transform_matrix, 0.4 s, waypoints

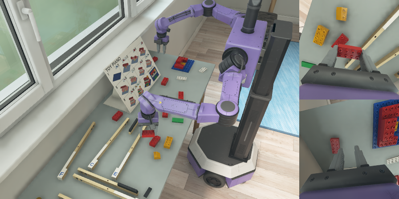R 589 -143 822, -1 0 -100, -100 -1 1, 32. L 366 584 809, 1 1 -100, 90 45 1, 62. Base. Camera 12 1337 1763, 31 -68 -66, -91 -41 -1
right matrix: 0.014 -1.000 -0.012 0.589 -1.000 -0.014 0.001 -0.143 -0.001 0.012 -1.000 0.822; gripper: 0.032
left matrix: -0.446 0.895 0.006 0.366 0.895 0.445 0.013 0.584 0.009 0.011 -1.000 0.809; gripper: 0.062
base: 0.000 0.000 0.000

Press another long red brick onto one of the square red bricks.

right matrix: 0.014 -1.000 -0.002 0.606 -1.000 -0.014 0.002 -0.139 -0.002 0.002 -1.000 0.812
left matrix: -0.351 0.936 0.000 0.383 0.936 0.351 0.002 0.413 0.001 0.001 -1.000 0.812; gripper: 0.052
